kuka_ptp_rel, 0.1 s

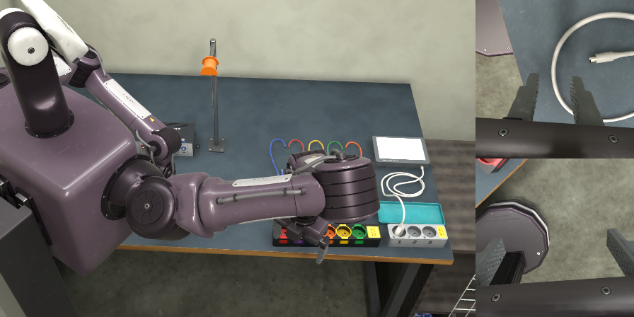R joints -53 123 19 116 -48 2 138, 385 -337 181, 0 0 -100, 0 -100 0, 110. L joints 70 18 -114 101 -63 -25 -80, 316 38 58, 0 0 -100, 95 32 0, 33. Torso joints 869. Base. Camera -301 -648 1297, 55 39 -74, 59 -81 0

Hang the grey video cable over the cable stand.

L: PTP_REL {A1 -1.01, A2 -0.37, A3 -0.77, A4 -1.35, A5 1.52, A6 -0.90, A7 -0.73}
